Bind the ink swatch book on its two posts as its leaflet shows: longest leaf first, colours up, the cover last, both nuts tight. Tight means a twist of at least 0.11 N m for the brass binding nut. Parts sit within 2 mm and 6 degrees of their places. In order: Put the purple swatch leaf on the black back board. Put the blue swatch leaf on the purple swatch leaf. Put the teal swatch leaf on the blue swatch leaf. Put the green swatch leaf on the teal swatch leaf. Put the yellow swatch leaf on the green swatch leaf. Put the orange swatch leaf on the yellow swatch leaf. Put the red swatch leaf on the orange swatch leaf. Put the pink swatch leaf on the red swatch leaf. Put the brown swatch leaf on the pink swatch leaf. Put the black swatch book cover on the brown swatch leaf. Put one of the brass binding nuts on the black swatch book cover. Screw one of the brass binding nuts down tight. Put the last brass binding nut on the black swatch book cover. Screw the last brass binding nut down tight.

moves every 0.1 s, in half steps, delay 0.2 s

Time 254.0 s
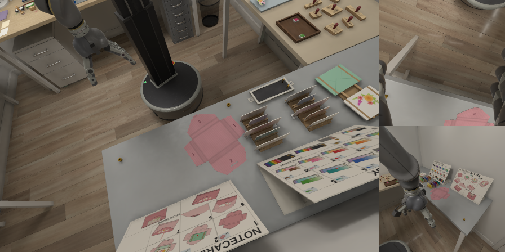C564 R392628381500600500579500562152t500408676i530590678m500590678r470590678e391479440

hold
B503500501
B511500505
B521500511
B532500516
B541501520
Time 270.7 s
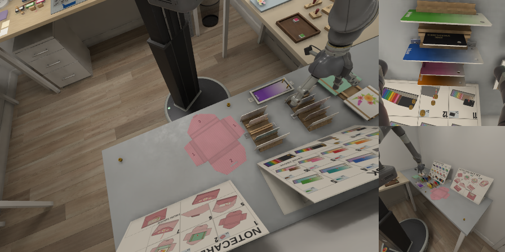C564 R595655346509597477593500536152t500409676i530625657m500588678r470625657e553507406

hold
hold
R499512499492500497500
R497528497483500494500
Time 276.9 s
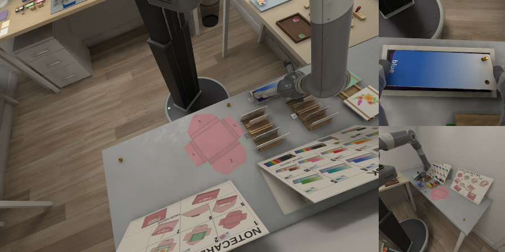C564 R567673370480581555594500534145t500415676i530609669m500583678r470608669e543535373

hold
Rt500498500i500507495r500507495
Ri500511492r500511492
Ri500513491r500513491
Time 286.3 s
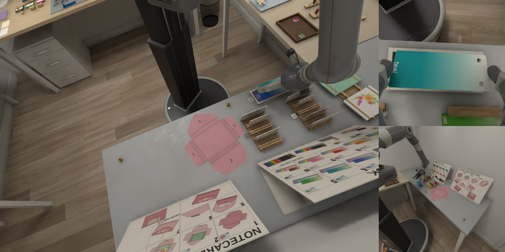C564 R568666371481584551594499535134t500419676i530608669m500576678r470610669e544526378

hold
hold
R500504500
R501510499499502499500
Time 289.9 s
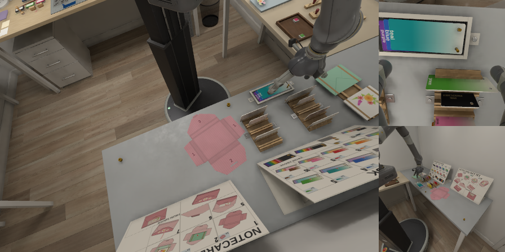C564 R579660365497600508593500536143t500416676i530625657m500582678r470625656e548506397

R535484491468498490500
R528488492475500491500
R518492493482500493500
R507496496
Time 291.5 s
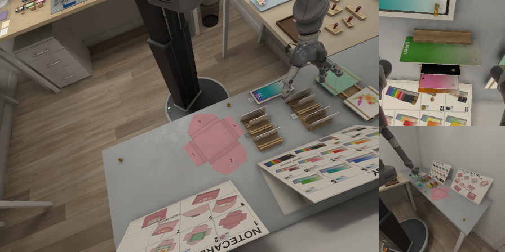C564 R590662361519586453593500537143t500416676i530625657m500582678r470625656e562511430

R497538503475498491500e526582567
R497530503483500494500e516566551
R499518501490500496500e508538528
hold
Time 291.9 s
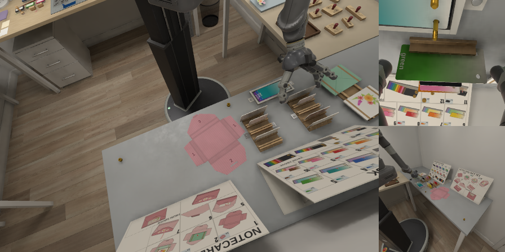C564 R590670361525574438593500537143t500416676i530625657m500582678r470625656e569528445

hold
hold
Rt500505500m500495500
hold
Rm500495500
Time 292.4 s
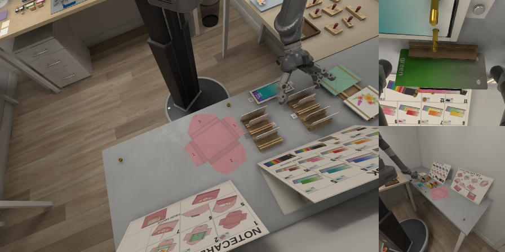C564 R590671361526572435593500537143t500416676i530625657m500582678r470625656e570532449

Rt500503500m500495500
Rm500495500
Rt500502500m500495500
Rt500503500m500495500
Rt500503500m500495500
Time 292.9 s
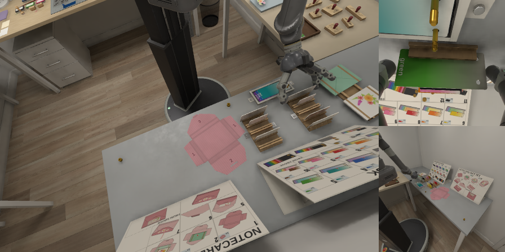C564 R590671361526572435593500537129t500422676i530625657m500574678r470625656e570532449

Rt500501500i500499501m500497500r500499501
Rt500502501i500496503m500495501r500494505
R500492500t500503501i500494505r500493506
R499476499t500505501i500493506m500493501r500493506
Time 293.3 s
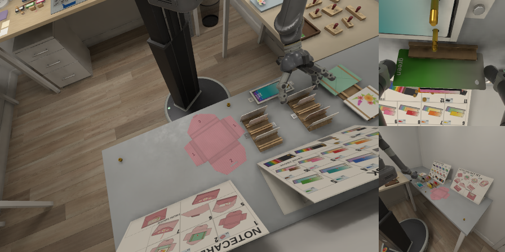C564 R590671361526572435593500537126t500422676i530625657m500572678r470625657e570532449

R500466497506500503500i500492506r500492506
R501464499515500507500i500492506r500492506
R499468499524502510500i500495503
R492474500531502512500i500495503r500494504
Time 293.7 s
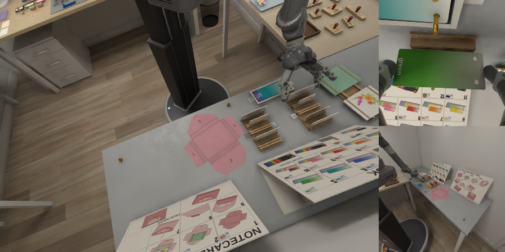C564 R590666361525574438593500537125t500423676i530615665m500571678r470615665e569527448

R486482503535500513500i500496503
R480490505537500515500
R476496507537500515500
R476498510535500513500
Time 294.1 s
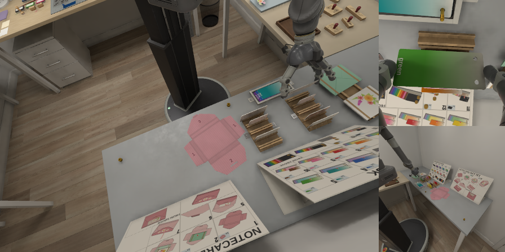C564 R587661362517588456593500536125t500423676i530610668m500571678r470609669e562512432

R474498508537500512500
R474498508538500513500
R474498508537500515500
R476498510537500515500
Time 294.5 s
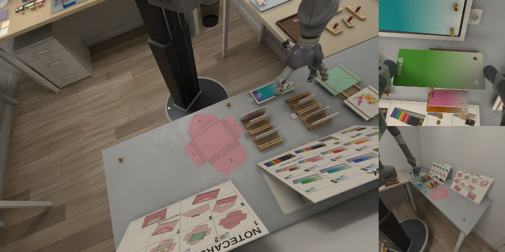C564 R581661364506598483593501537125t500423676i530609669m500571678r470608669e551503408

R476500510537500512500
R476502507537502512500
R476504507538502513500
R479506510538500513500e491540448
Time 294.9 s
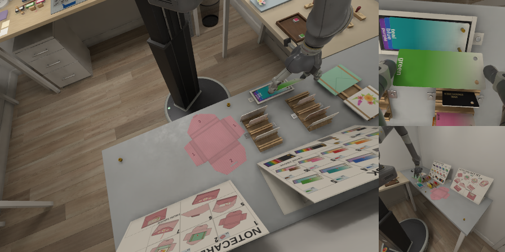C564 R576661367497600505593500537125t500423676i530609669m500571678r470608669e546504397

R483510508535500513500e495548452
R486516505535502513500e496560450
R487522504537502512500
R493526504537502512500
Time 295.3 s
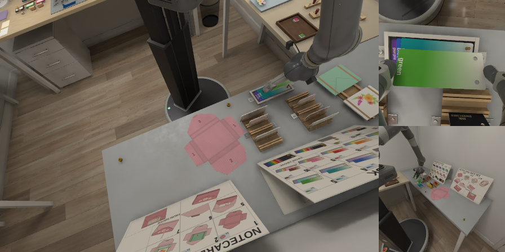C564 R571662369487594531593500537125t500423676i530609669m500571678r470608669e543512386

R496526504532502510500
R497524503525500509500
R499518501517500506500
hold
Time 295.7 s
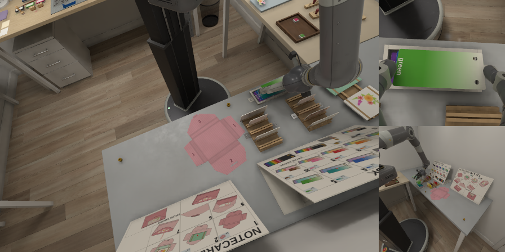C564 R570667370480582553593499536125t500423676i530609669m500571678r470608669e543528376

hold
hold
hold
R501508501500502500500
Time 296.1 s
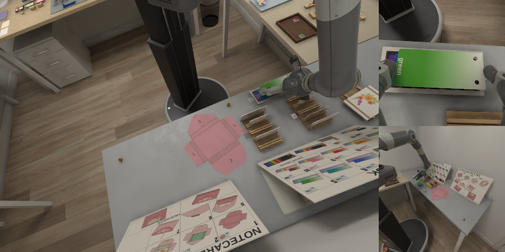C564 R570669370479579558593499536125t500423676i530609669m500571678r470608669e543535373

R501516501
R501518501
R500514500
R500508500
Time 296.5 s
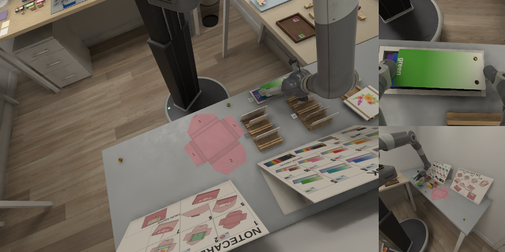C564 R570671371479579558594499535125t500423676i530609669m500571678r470608669e543537373

hold
hold
R500500500501500501500t500503501m500495501
Rt500501500m500498500
Rt500499500m500501500
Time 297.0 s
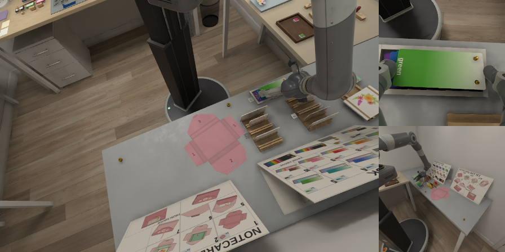C564 R570673371479579558594499535125t500423676i530609669m500571678r470608669e543538373

Rt500498500m500502500
Rt500497500m500503500
R500496500499500499500t500496500m500503500
R500482494492500497500t500499500i500505496m500504500r500505496
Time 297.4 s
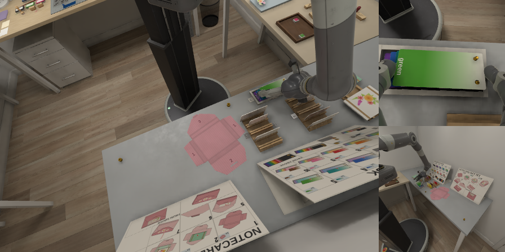C564 R570673371479578558594499535128t500422676i530609669m500572678r470608669e543539373

R497468489480500494500i500510492r500511493
R489460483472500491500t500502500i500512491r500513491
R481460477470498490500i500511492r500510492
R468468470469498488500r500506495
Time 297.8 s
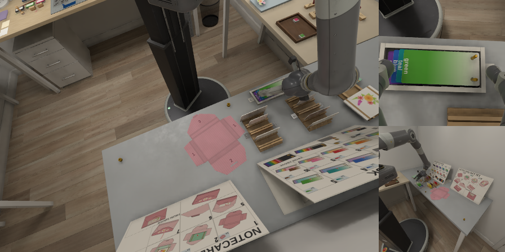C564 R570669369481583553594500535134t500419676i530613666m500576678r470613666e543531374

R458478465468500490500i500503497
R452482463466500488500i500501499
R452482463468498487500i500501499
R451482461469498488500
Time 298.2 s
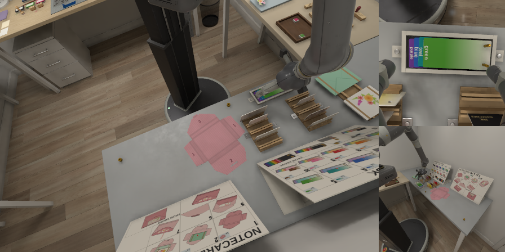C564 R563663362488594531594500535133t500421676i530623658m500577678r470624658e539513380

R451484461468500490500i500501499
R450484463466500488500
R451484464466500488500r500500499
R451484464466500488500
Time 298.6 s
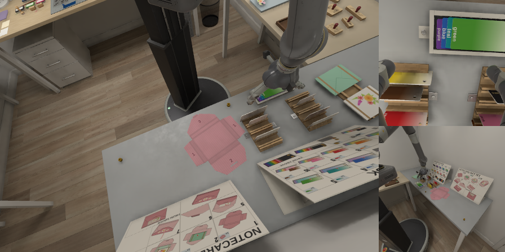C564 R553659353497600508593500536133t500421676i530624657m500577678r470624657e532500382

R452486463469500488500r500501499
R462488470475500491500r500503497
R473492478480500494500r500503497
R486496488489500497500r500505496
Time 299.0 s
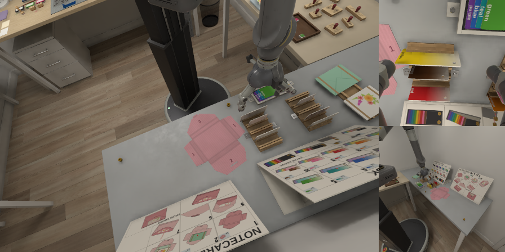C564 R542656345507598483593500536133t500421676i530625657m500577678r470621661e524493382

Rr500503497
hold
Rr500504496
R500502500499500499500r500503497
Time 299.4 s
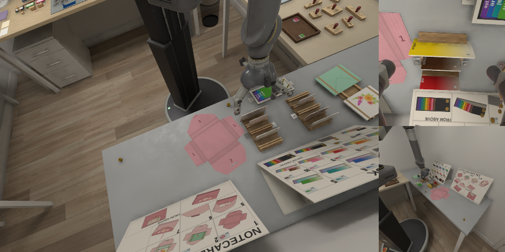C564 R538654342510596475593500536133t500421676i530625657m500577678r470622660e521492382

R500510500490500496500
R500520500482498493500e506522483
R501526501475498491500r500503497e510534476
R499530501470498490500e520548472
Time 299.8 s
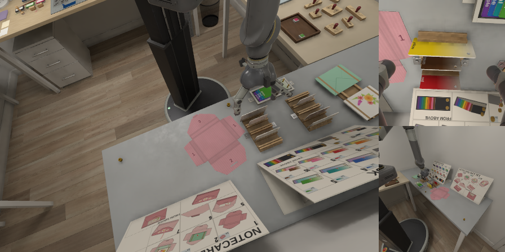C564 R538655341511595472594500535133t500421676i530625657m500577678r470620661e522493381

R499532501468498487500r500503497
R501534501468498487500r500506494
R499538501468500487500
R500542503469500488500
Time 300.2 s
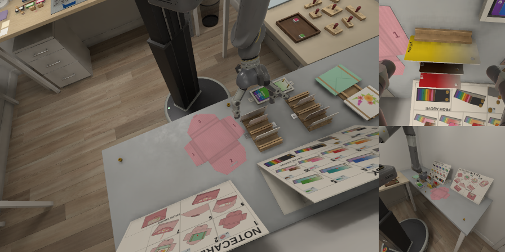C564 R539662341520585451593500537133t500421676i530625657m500577678r470618663e527507373

R499538504475498491500
R499532504482498493500
R500520503490498496500
hold
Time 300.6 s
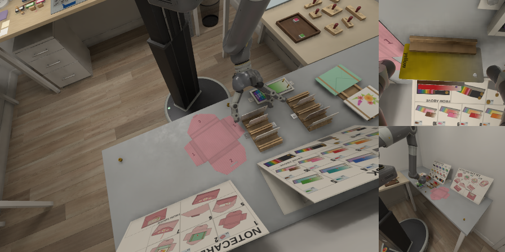C564 R539669341525573437593500537133t500421676i530625657m500577678r470619662e533522369

hold
hold
Rt500505500m500495500
hold
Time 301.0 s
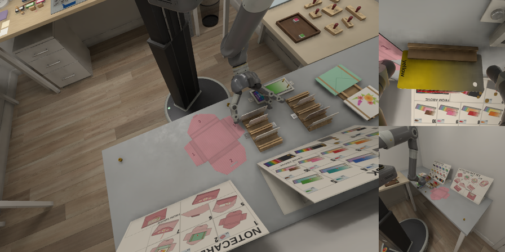C564 R539672341527570434593500538133t500421676i530625657m500577678r470619662e534528368

Rm500495500
Rt500503500m500495500
Rm500495500
Rt500502500m500495500
Rt500503500m500495500
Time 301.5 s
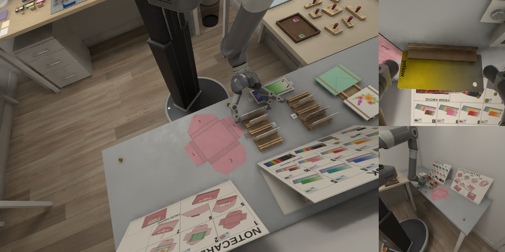C564 R539672341527570434593500538122t500426676i530625657m500571678r470619662e534528368

Rt500504500m500495500
Rt500501500i500499501m500497500
Rt500502501i500494505m500494501r500503498
R500492500i500493506r500500499
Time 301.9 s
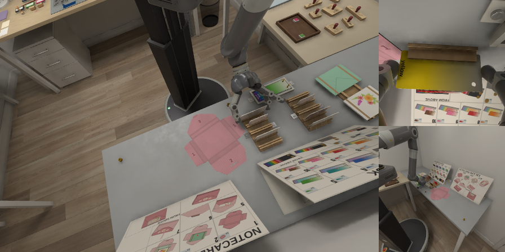C564 R539672341527570434593500538116t500428676i530625657m500567678r470619662e534528368

R500476500t500505501i500492506m500493501r500498501e493476504
R504470504504500501500i500492506r500496503e490456510
R514478512517502506500i500492506r500493505e490440521
R525486520527502510500t500505500i500493505r500492505e494430531
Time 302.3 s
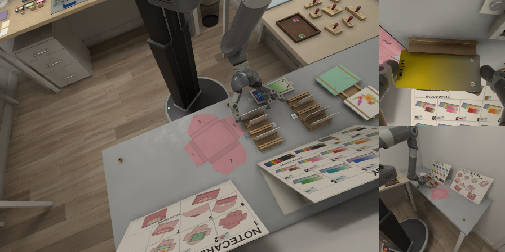C564 R539669341527570434593500538115t500427676i530617663m500566678r470618662e534525369

R532492524532500513500r500493505e492430535
R532494524535500513500
R532496525537500515500
R534496526537500515500
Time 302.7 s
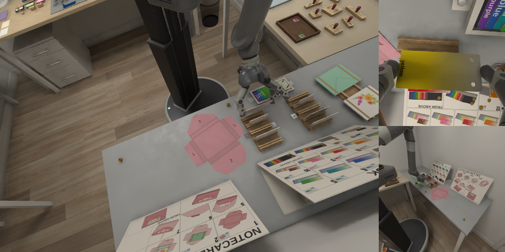C564 R544666346521583449593500537115t500428676i530610668m500566678r470610668e532512374

R534496526537502515500
R534496526537502515500
R534496526537500515500
R534498526537500515500i500499501r500499500
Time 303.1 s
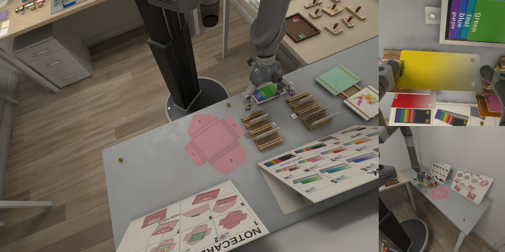C564 R551666352511596472593500537115t500428676i530609669m500566678r470609669e534503382

R535498525537502515500
R534498523537502515500
R532498524537500515500
R532500524537500515500
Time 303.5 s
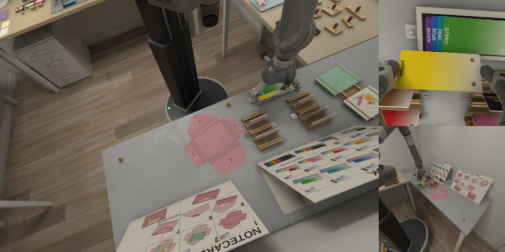C564 R558665359500600499593500537115t500428676i530609669m500566678r470608669e540503390

R532500522537502515500
R532502524537502515500
R532504524535502513500
R528508523537502512500
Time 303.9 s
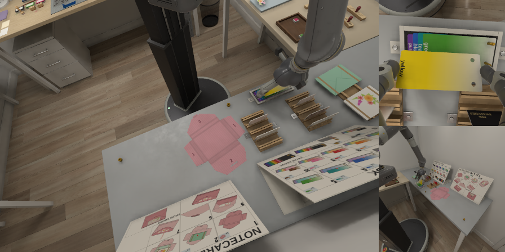C564 R566665366488595529593501536115t500428676i530608669m500566678r470608669e546514387

R520514520537502512500
R513520516532500510500
R505522511527500507500
R501518507518502505500
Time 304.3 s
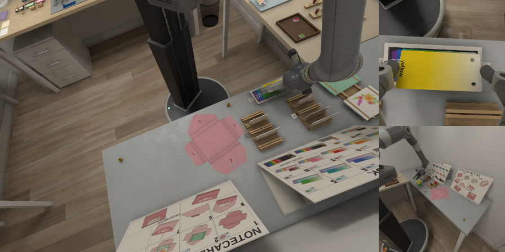C564 R570666370481585549593500536115t500428676i530608669m500566678r470608669e547525382

R497510503510502502500
R499502501
hold
hold
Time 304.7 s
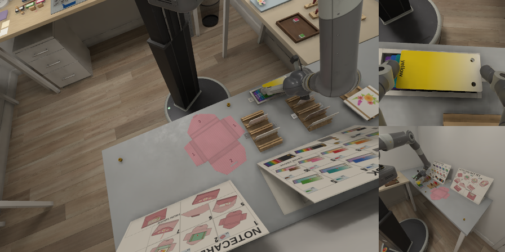C564 R570669372479578559593499535115t500428676i530608669m500566678r470608669e547537377

R501508499e506506506
R501516499
R501518501
R499514501
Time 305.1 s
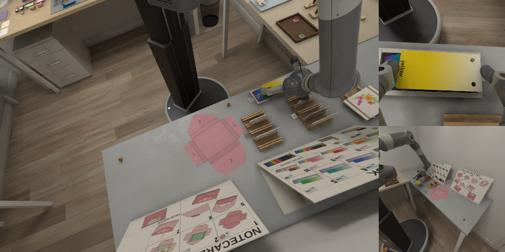C564 R571670372479578559594499535115t500428676i530608669m500566678r470608669e547537377

R500508500
hold
hold
hold
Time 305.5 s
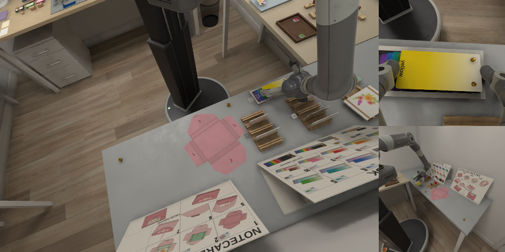C564 R571673372479578559594498535115t500428676i530608669m500566678r470608669e548540377

R500500500501500499500t500502500m500497500
Rt500501500m500500501
Rt500498500m500501500
Rt500497500m500502500
Rt500496500m500503500
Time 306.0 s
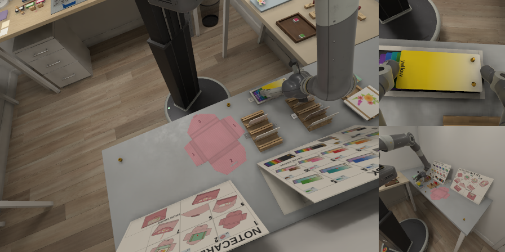C564 R571673372479578560594498535116t500427676i530608669m500567678r470608669e548541377

R500496500t500496500m500503500
R501480496490500498500
R506464489480500494500t500501500i500505496m500503500r500505497
R514456478473498493500i500511492r500511493
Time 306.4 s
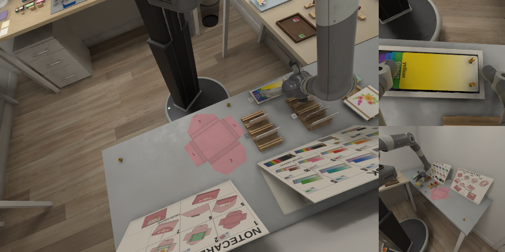C564 R571673372479578560594498535122t500424676i530608669m500570678r470608669e548540377

R523460466469498491500i500513491r500512492
R535468455466500488500i500510492r500510492
R539478451466500488500i500506495r500506494
R542482448466500488500i500504496r500504496
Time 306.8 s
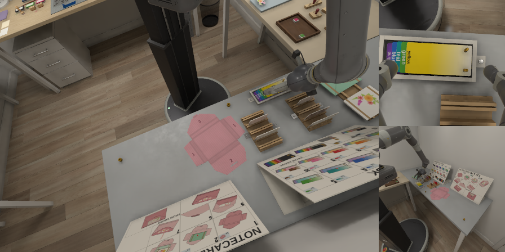C564 R574665367484588544593499536124t500424676i530618663m500572679r470617663e548525383

R542484448466500488500i500505496r500503497
R545482448466498485500
R543484447465498487500i500503497e514478537
R543484447465500487500i500501499r500501500e516484540
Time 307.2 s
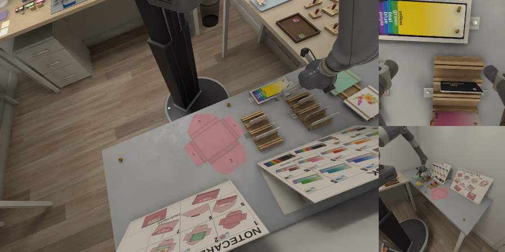C564 R583661355492598520593500536124t500425676i530622659m500572679r470623658e549517390

R542486448465500487500e516490537
R542486448465500487500e516494534
R540486450468498487500e518498536
R533488459473498490500e515502527
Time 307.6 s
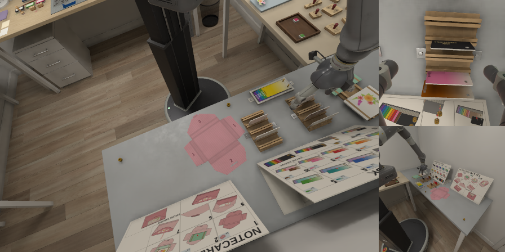C564 R593657343502600495593500536124t500425676i530625657m500572679r470626656e552513397

R523494472480500494500
R512498486489500497500
R503500494
R499500499499500499500
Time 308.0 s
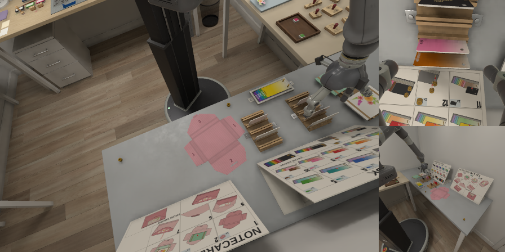C564 R600655333509597476593500536124t500425676i530625657m500572679r470625657e555514403

hold
hold
R500512503490500496500
R499524504482500493500
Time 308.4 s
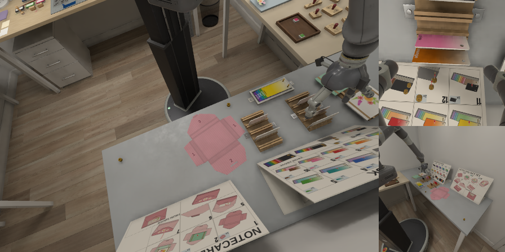C564 R601655332510596474593500536124t500425676i530625657m500572679r470625657e556514403

R497534508475500491500
R496538507470500490500
R496540510469500488500
R496540507466500488500
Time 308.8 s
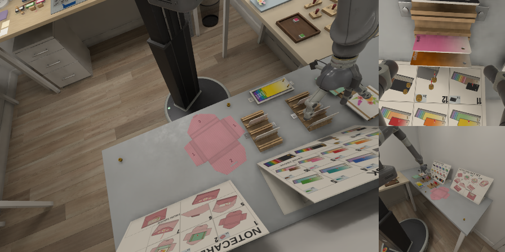C564 R601659333515592463593500536124t500425676i530625657m500572679r470625657e559516408

R499538501466500488500
R503534494470498490500
R504524485479498493500
R506512480487498496500
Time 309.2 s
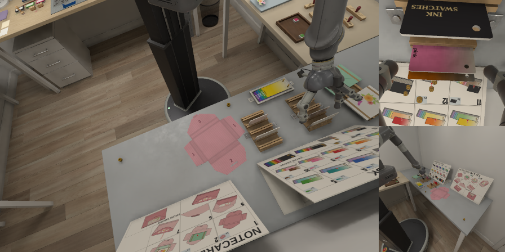C564 R601667334522580444593500536124t500425676i530625657m500572679r470625657e567527420

R507506479
R507504482497498500500
R503502489
R500500497499500499500
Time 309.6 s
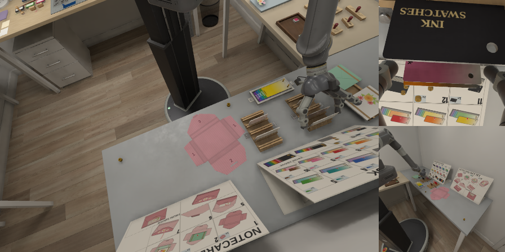C564 R602670329526572436593500537124t500425676i530625657m500572679r470625657e570536423

hold
hold
Rt500505500m500497499
Rm500496499
